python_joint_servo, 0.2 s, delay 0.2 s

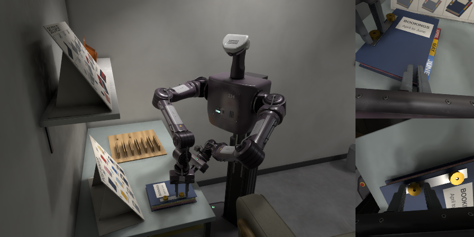R joints 92 2 -112 77 -69 6 115, 477 33 56, 0 0 -100, 78 -62 0, 34. L joints 70 13 -130 117 25 -89 -82, 369 -47 52, 78 -16 -61, -20 -98 0, 7. Torso joints 740. Base. Camera 1114 687 834, -63 -67 -40, -73 69 0
right.servo_j([1.602, 0.028, -1.963, 1.341, -1.196, 0.112, 2.004])
right.gripper.move(0.034)
left.servo_j([1.216, 0.233, -2.271, 2.046, 0.432, -1.546, -1.439])
left.gripper.move(0.007)
torso.move(0.740)
base.move(0.000, 0.000, 0.000)

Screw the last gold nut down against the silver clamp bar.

right.servo_j([1.723, -0.022, -2.126, 1.388, -1.043, 0.244, 1.144])
left.servo_j([1.203, 0.246, -2.258, 2.047, 0.425, -1.538, -1.456])
left.gripper.move(0.009)
torso.move(0.738)
